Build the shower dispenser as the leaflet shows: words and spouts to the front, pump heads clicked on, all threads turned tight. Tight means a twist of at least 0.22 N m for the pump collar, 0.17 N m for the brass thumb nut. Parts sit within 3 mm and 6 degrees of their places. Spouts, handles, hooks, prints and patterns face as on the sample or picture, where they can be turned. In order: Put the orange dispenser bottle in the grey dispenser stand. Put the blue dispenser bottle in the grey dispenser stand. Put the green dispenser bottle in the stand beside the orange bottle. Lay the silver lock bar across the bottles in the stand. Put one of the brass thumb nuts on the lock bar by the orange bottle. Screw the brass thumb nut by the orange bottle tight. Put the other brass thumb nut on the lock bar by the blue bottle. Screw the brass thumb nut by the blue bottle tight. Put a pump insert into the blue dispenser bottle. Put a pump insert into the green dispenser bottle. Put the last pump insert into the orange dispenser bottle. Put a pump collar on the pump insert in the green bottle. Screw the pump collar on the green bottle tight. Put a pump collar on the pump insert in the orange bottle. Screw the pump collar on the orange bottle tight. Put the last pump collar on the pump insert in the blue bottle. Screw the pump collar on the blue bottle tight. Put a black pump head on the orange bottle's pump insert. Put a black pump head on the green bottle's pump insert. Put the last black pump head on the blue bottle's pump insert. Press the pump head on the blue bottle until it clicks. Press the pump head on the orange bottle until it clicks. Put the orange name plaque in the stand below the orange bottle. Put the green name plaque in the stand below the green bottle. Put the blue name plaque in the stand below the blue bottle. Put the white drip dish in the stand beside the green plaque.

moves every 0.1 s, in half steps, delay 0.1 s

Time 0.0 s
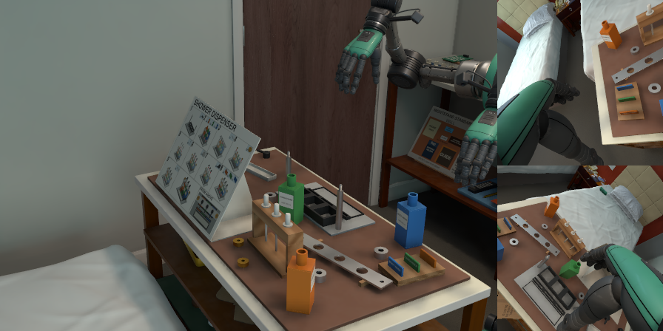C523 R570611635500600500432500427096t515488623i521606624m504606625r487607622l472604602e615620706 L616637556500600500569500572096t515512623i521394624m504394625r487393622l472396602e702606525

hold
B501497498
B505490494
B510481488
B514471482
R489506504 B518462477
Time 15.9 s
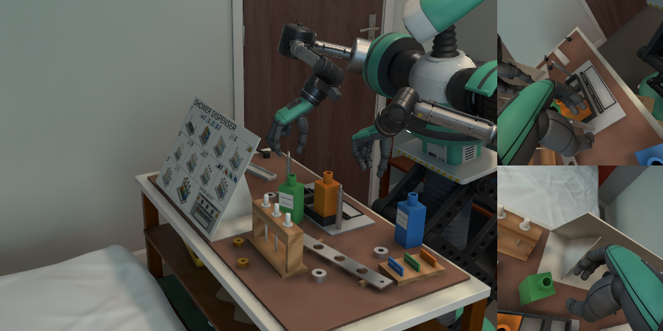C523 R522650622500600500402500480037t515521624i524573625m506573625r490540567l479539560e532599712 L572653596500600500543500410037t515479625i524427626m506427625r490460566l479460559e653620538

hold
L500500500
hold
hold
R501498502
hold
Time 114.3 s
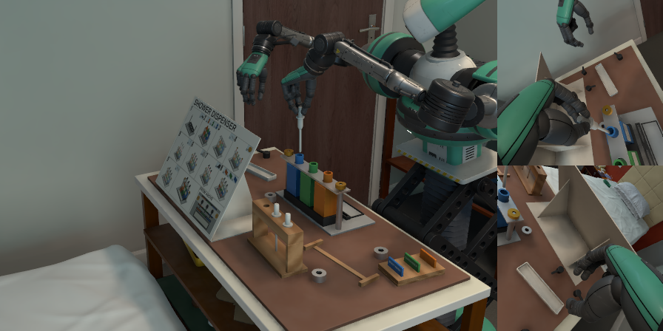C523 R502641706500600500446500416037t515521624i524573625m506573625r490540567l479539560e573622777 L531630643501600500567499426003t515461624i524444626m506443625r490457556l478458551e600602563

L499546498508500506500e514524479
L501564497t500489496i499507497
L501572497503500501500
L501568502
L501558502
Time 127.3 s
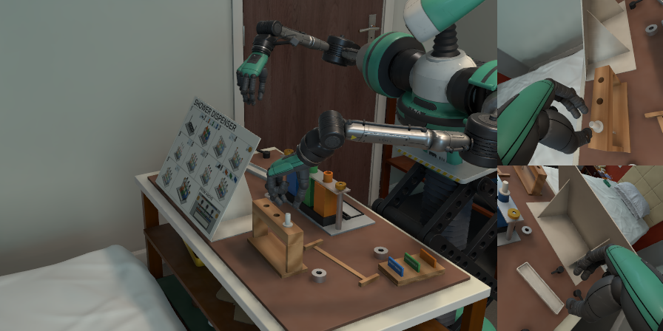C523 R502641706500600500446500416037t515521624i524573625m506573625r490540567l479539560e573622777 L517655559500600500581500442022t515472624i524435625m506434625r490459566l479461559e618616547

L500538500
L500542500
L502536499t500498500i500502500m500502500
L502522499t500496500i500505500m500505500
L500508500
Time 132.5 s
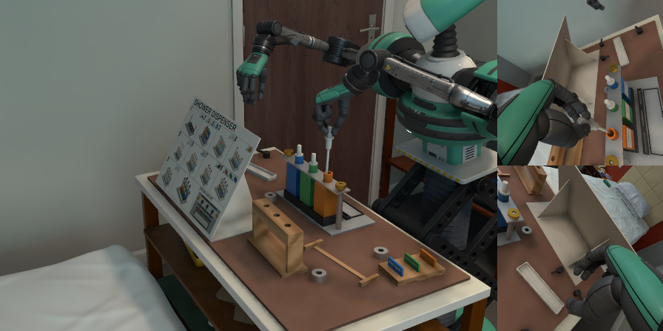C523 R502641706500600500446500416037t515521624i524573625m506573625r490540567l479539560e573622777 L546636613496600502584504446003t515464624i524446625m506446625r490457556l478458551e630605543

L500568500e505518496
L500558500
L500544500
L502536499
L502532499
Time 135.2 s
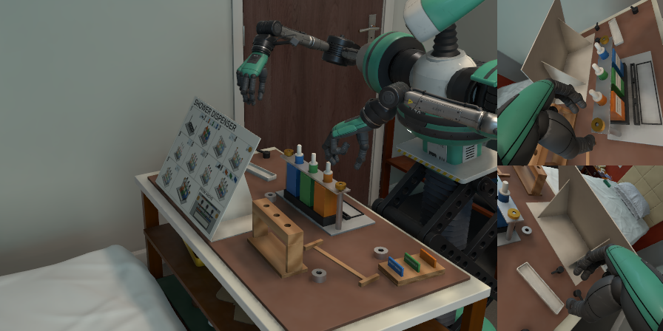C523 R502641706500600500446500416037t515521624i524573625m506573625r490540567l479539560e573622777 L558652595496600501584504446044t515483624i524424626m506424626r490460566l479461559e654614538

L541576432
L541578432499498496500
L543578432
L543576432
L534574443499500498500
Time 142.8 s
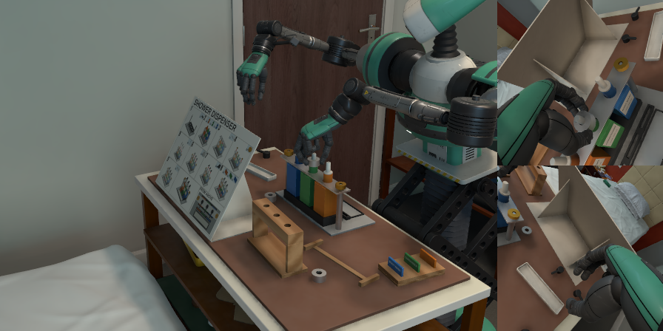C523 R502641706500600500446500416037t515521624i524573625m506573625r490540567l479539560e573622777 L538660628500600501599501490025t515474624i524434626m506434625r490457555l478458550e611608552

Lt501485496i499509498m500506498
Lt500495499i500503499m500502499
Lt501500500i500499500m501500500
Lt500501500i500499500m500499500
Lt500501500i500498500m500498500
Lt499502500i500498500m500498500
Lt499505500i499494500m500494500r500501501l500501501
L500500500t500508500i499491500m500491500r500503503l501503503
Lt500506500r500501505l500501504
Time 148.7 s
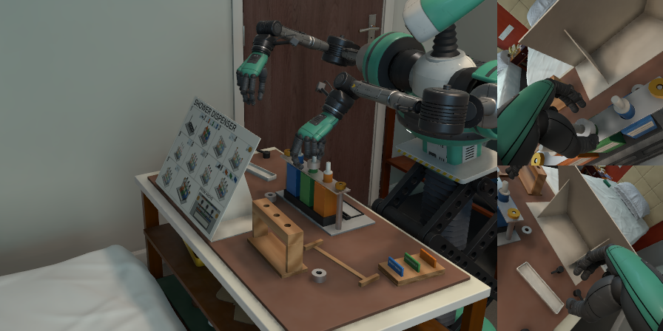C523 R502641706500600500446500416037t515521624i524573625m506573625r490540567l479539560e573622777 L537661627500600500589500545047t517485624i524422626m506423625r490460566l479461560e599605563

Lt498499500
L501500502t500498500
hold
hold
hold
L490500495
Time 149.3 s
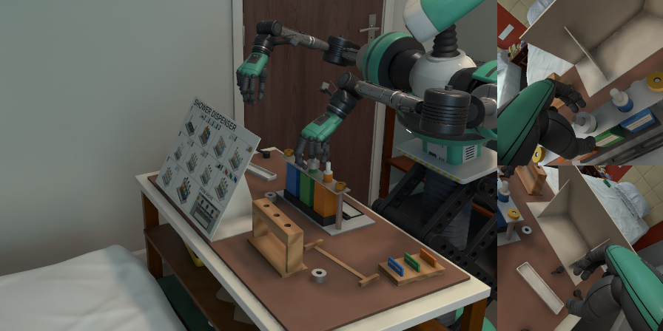C523 R502641706500600500446500416037t515521624i524573625m506573625r490540567l479539560e573622777 L538661628500600500589500545047t515484624i524422626m506423625r490460566l479461560e599605563

L482500489
L489502478
L497500472t500499500e517498482
L492500467e517498482
L481502468t499495500e514500485
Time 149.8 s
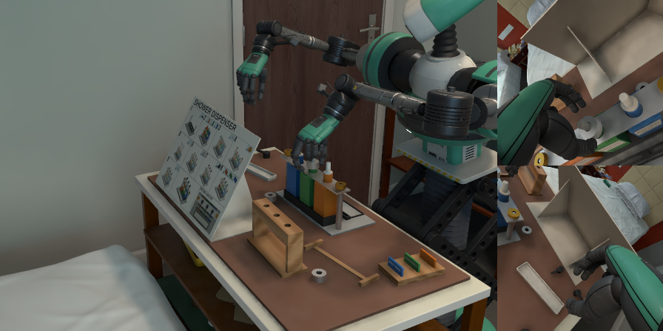C523 R502641706500600500446500416037t515521624i524573625m506573625r490540567l479539560e573622777 L536661623500600500589500545051t516488625i524422626m506423625r490460566l479461560e602606560

L468502479t500493500e500500500
L463500489t501492500
L472500490
L488498487t504494499
L520498489t502499500
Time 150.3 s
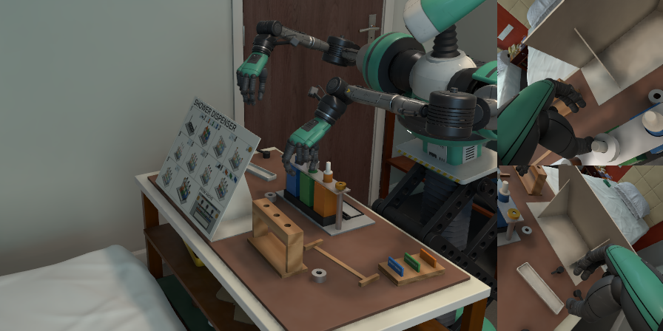C523 R501642706500600500446500416037t515521624i524573625m506573625r490540567l479539560e573622777 L529662618500600500589500545044t514482625i524422626m506423625r490460566l479461560e602606560

L547498497t501502500
L551498515t500504500
L541500535
L520502550e476492524
L499500551501494497500t500499500i500501500
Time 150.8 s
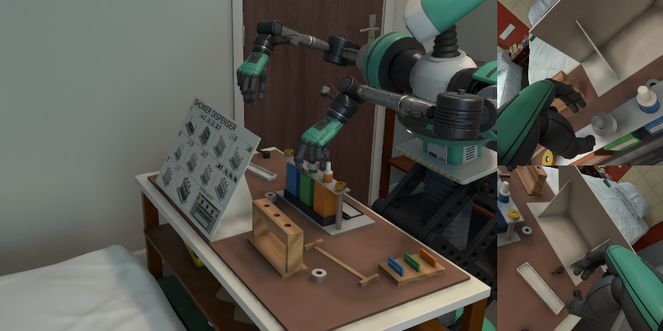C523 R502641706500600500446500416037t515521624i524573625m506573625r490540567l479539560e573622777 L539662622500600500589500545046t515484624i524422626m506423625r490460566l479461560e602605560

L494500533502468499500t500494499i500503499m500503499
L499500511500440500500t500498500i500502500m500502500
L502500499500426500500t500494500i500503500m500503500e460482559
L502500499500424500500t500502500i500500501m500500501e466456565
L501498504500424500500t500502500i500499500e472446570
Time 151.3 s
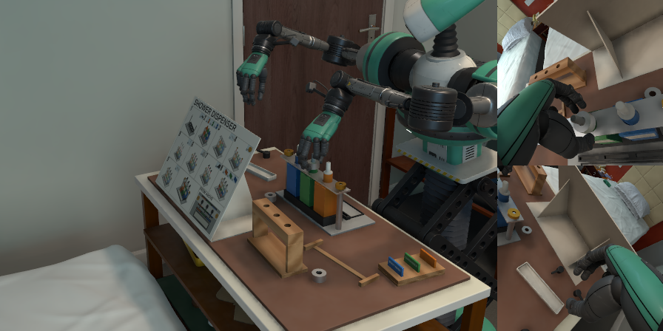C523 R502641706500600500446500416037t515521624i524573625m506573625r490540567l479539560e573622777 L538662627500600501560499580038t515479624i524425626m506425625r490460566l479461560e592601574

Re500504500 L502496506499428498500t500499501i500503500m500503500e479444572
L501496502497454499500t500496501i500507500m500506500
L500500500
Lt500494500i500506500m500506500
L501500497502504499500t500494500i500507500m500506500
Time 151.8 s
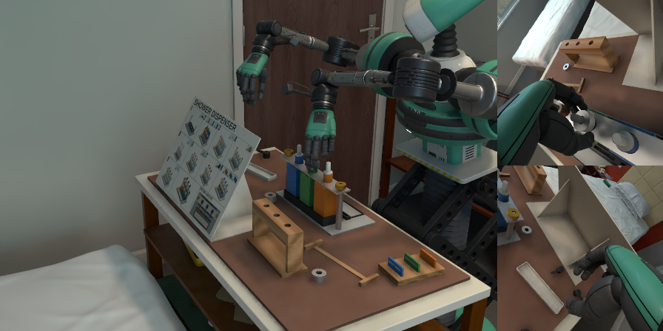C523 R501642706500600500446500416037t515521624i524573625m506573625r490540567l479539560e573622777 L538662628500600499522501597031t515477625i524431626m506430626r490460566l479461560e589594584

L500500500502526499500t500494500i500507500m500503500e512488484
L501500502501548502500t500491497i499505498m500504498
L503500501501558502500t502476492i498511496m499510495r500500498l500500498
L502500499500560500500t503464485i497518493m499517492r500500497l501500497
L502498499500560500500t504463484i497521493m499519492r500500497e530490457
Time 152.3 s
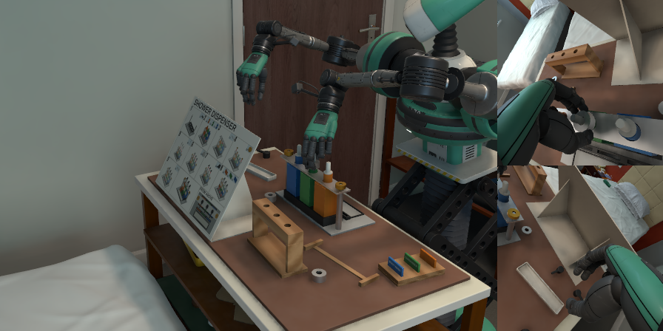C523 R502642706500600500446500416037t515521624i524573625m506573625r490540567l479539560e573622777 L538662628500600500555500584025t516473624i524433626m506433625r490460565l478461558e594592576

L502498499500560500500t504463483i497522492m500519492r500500497l501499497
L502498499500560500500r500500497
L500498500500556500500t503463484r500500497l500500498
L500498500500534500500r500500497l500500498
L500498500502512499500
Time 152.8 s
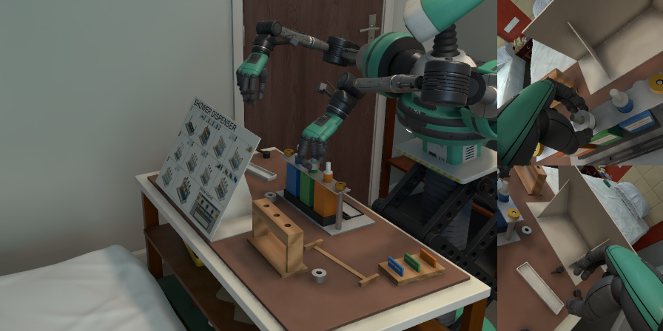C523 R502641706500600500446500416037t515521624i524573625m506573625r490540567l479539560e573622777 L538662628500600499590500544024t516472624i524434626m506433625r490460560l479460554e601592566

Lr500499498l500499498e505496496
hold
hold
L502498499500528500500r499499498l500499499
L502500499500554500500e534504462
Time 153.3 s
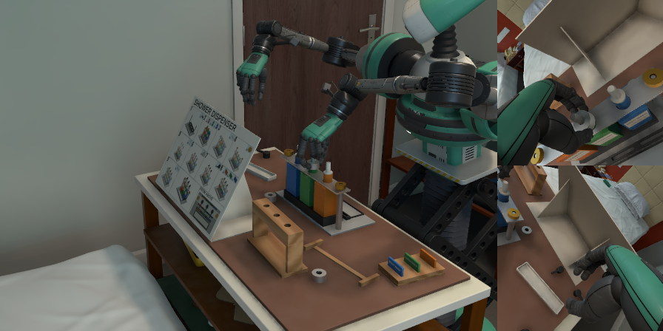C523 R501641706500600500446500416037t515521624i524573625m506573625r490540567l479539560e573623777 L538662628501600500592499540024t516472624i524434626m506433625r490459558l479459552e603592564

L501498497501564502500
L502498499501566502500r500498499
L501500502500566500500t498462483m499517493
L501500502500562500500
L503498501502540499500t492462483m500515493
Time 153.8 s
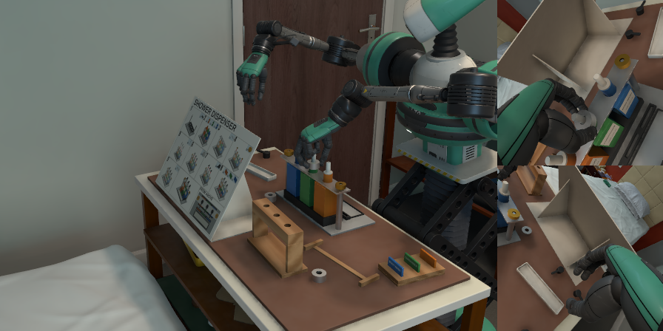C523 R501642706500600500446500416037t515521624i524573625m506573625r490540567l479539560e573622777 L538662627500600500598500482023t525473624i523433626m505437625r490457556l478458551e612596554

L503498503
L503498503500504500500t487463483m501513494
hold
Lt491470488i499518494m500510495
Lt495490498i500506499m500504499
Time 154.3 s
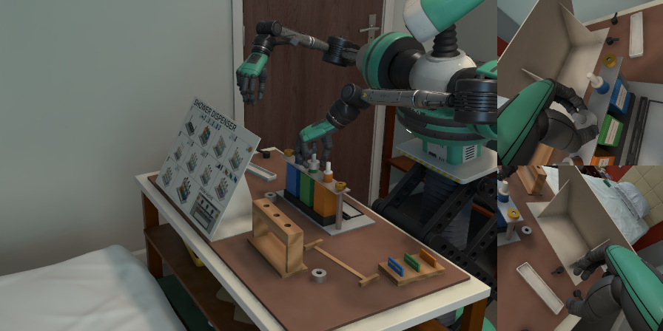C523 R501641706500600500446500416037t515521624i524573625m506573625r490540567l479539560e573622777 L538662627500600500596500472023t526473624i523432626m505437625r490457556l478458551e613597553

Lt500501500i500499500m500499500
Lt500501500i500499500
Lt499502500i500499500m500498500
Lt499502500i500498500m500498500
Lt497506500i500495500m500494500r500501501l500501501
Lt493508500i500492499m501489500r500501502l500502504
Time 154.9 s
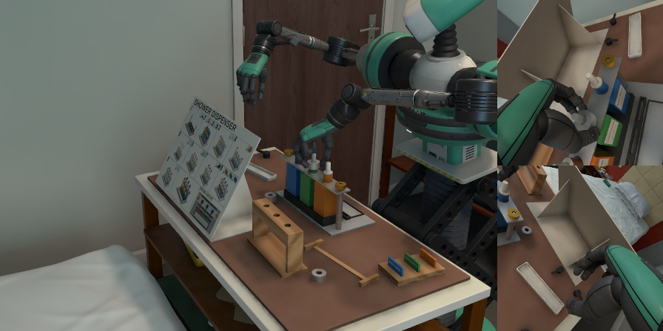C523 R502641706500600500446500416037t515521624i524573625m506573625r490540567l479539560e573622777 L539662628500600500596500471031t526476624i523428626m505433625r490457556l478459551e613597553

Lt491506500i501496499m502488499r500502506l500501503
L500500500t492503500m501494500r500501504l501502503
Lm501500500r500503504l501501504
Lt497500500r500502504
Ll500499503
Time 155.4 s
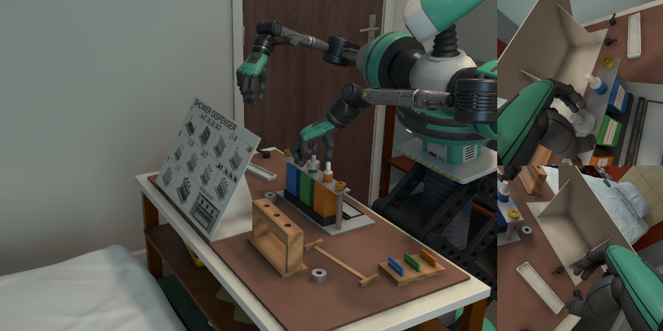C523 R502641706500600500446500416037t515521624i524573625m506573625r490540567l479539560e573622777 L539662628500600500596500471043t516482624i524424625m506424625r490461563l479461558e613597553

Ll500500502
L500498500t499497500i500502500m500502500r500499502
Lt500495500i500504500m500504500e501494502
L500500500i500504500m500504500
Lt500496500i500504500m500504500
Lt500496500i500504500m500504500
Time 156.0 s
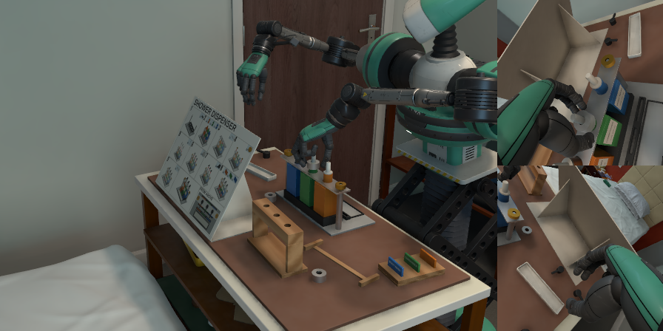C523 R502642706500600500446500416037t515521624i524573625m506573625r490540567l479539560e573623777 L539662628501600500596500471034t515478624i524428625m507429625r490460566l478461559e613596554

Lt500496500i500504500m500504500
Lt500496500i500504500m500504500
Lt500501500i500504500m500499500
L502500499500504500500t500492498i500503499m500503499
L502500499500518500500t502477493i499509497m499510496r500500498l501499498
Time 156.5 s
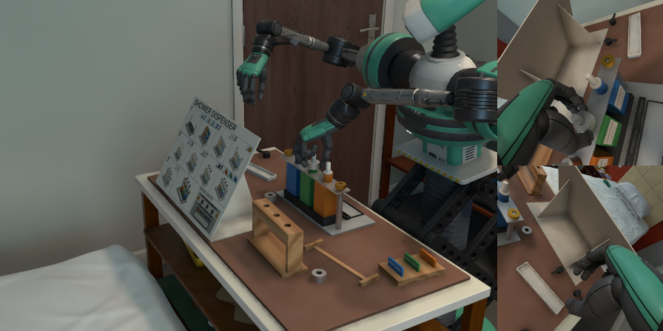C523 R502641706500600500446500416037t515521624i524573625m506573625r490540567l479539560e573623777 L539662628500600500595500470028t515475624i524433625m507432625r490460566l478461559e613596553

L500500500500534500500t503466487i498515495m499516494r500500497
L500498500500542500500t502474491i498513497m499512496r500500497l501499497
L500498500500542500500t500471489i498515496m500513495r500500497e506512492
L500498500500542500500t498468487i498518494m500514494r500500497l500500498
L501498502500542500500t497465485i498520493m500515493r500500497l500500498
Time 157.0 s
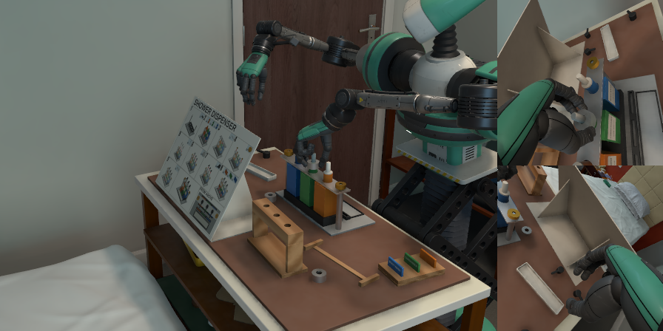C523 R501641706500600500446500416037t515521624i524573625m506573625r490540567l479539560e573622777 L538662627500600500579500439024t522472624i523432625m505435624r490460562l479460556e614600551

L503498501502528499500t494465485r500500497l500500498
Lm501513494r500499497l500499498
L503498503t490466484l500499498
hold
Lt496474490i499515495m500510496r500499499l500500499
Lt496491498i500505499m500504499r499500500
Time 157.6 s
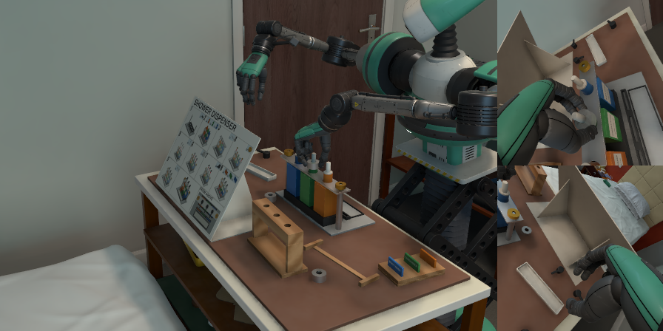C523 R501642706500600500446500416037t515521624i524573625m506573625r490540567l479539560e573623777 L538662627500600501572500430023t525472624i522431625m505436624r490459558l478459552e614602551

Lt500501500i500499500m500499500r500501501l500500501
Lt499501500i500499500r500501501
Lt499501500i500498500m500498500
Lt499502500i500498500m500497500
L503500501t498507500i500495500m500494500r500500501l500501501
Lt494508500i501495500m501491500r500500502l501502503
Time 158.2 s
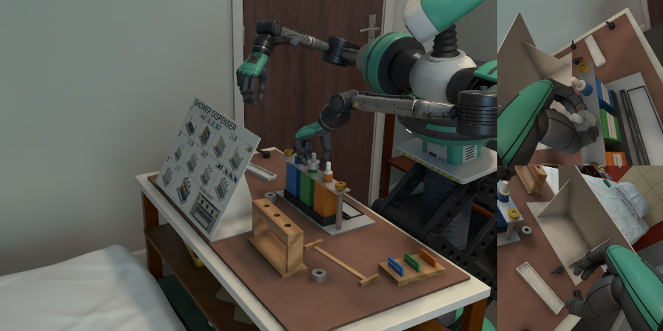C523 R502641706500600500446500416037t515521624i524573625m506573625r490540567l479539560e573622777 L538662628501600501571500430032t525476624i522427625m505431624r490460559l478459554e614603551

Lt493505500i501498500m501493501
Lt493502500m501497501r500499504l501501503
L499494498r500500504
L500468500r500500504l500500502
L501442496498498501500t499501500i500498500m501499500l500500502e507474502
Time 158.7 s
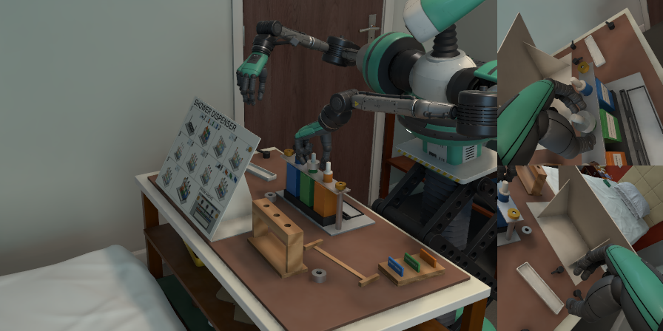C523 R502642706500600500446500416037t515521624i524573625m506573625r490540567l479539560e573623777 L538659628501600501571500430042t516482624i523425625m506425625r490460564l479461558e615602551

L495438472498486501500r500500502e520472496
L489452447500474500500m500499500e532478488
L483478421502468499500t499501500e537486484
L478504404500466500500e536504480
L475516397500464500500e534512481
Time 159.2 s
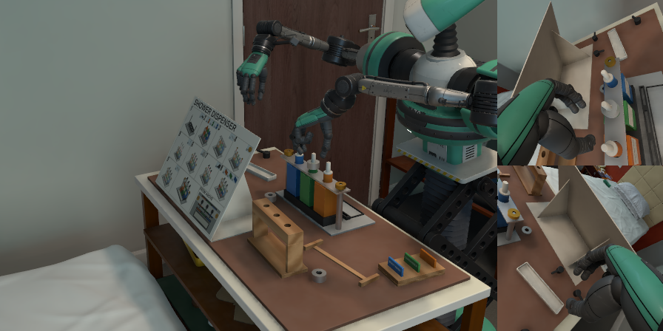C523 R502641706500600500446500416037t515521624i524573625m506573625r490540567l479539560e573622777 L535650612500600501585500447044t515483624i523423625m506424625r490460566l479461559e623598547

L478518398500464500500e531510484
L478514398498466501500e529506486
L478512398498466501500e520504491
L478516398500466500500
L478516400500466500500
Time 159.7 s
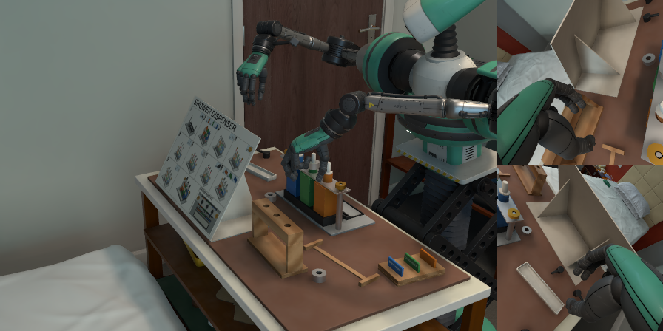C523 R502642706500600500446500416037t515521624i524573625m506573625r490540567l479539560e573623777 L529655584500600501598500478044t515483624i523423625m506424625r490460566l479461559e630600544

L484516398498464501500
L494516397498464501500
L512518400500464500500e528506489
L526522405500464500500e537502490
L534536416498462501500
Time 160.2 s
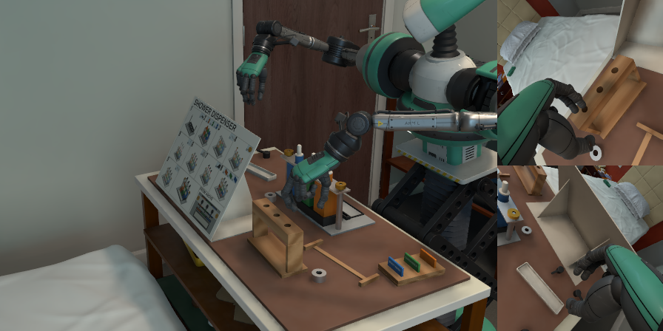C523 R501641706500600500446500416037t515521624i524573625m506573625r490540567l479539560e573622777 L529660556500600501599500512044t515483624i523423625m506424625r490460566l479461559e636603541

L534558430497460499500
L520582458499460498500
L507594483500464500500
L500588500498472501500
L501570502498480501500e476516504
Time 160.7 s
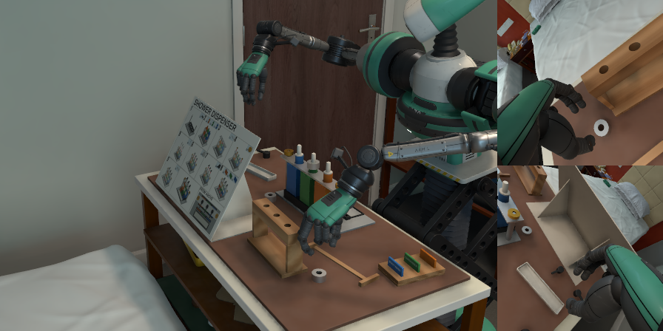C523 R501642706500600500446500416037t515521624i524573625m506573625r490540567l479539560e573622777 L534681546500600501590499544044t515483624i523423625m506424625r490460566l479461559e637609540

L501538502
L501512502
L501500502500500500500
hold
L500502500
L500518500
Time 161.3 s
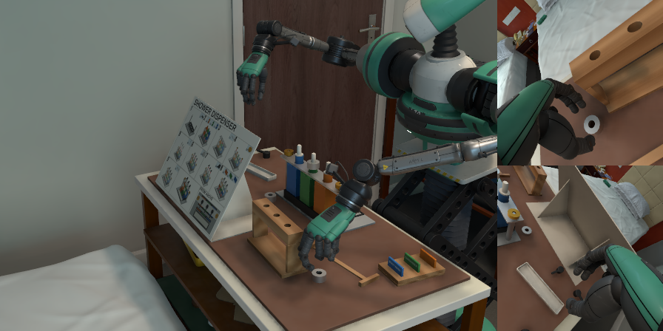C523 R502641706500600500446500416037t515521624i524573625m506573625r490540567l479539560e573623777 L534686546500600500588500548044t515483624i523423625m506424625r490460566l479461559e635610541

L500534500
L502538499
L502532499t500497500i500503500m500503500
L500518500t500495500i500505500m500505500
L500508500i500505500m500505500
